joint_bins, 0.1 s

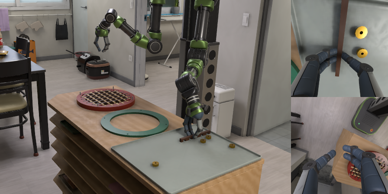R joints 25 -6 136 -22 -95 -153, 380 -401 1073, 0 0 -100, -50 87 0, 17, tips 0 -17 146, 12 16 146, -12 16 146. L joints 38 17 72 -34 -65 -121, 462 592 865, 0 0 -100, 1 100 0, 9, tips 0 13 146, 12 -13 147, -12 -13 147. Torso joints 740. Base. Camera 1502 1634 1527, -56 -76 -32, -81 58 3

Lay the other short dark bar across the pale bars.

128 128 128 128 128 128 35 128 128 128 128 128 128 128 128 128 128 128 130 128 126 127 0 128 125 126 128 130 127 128 131 127 128 128 128 128
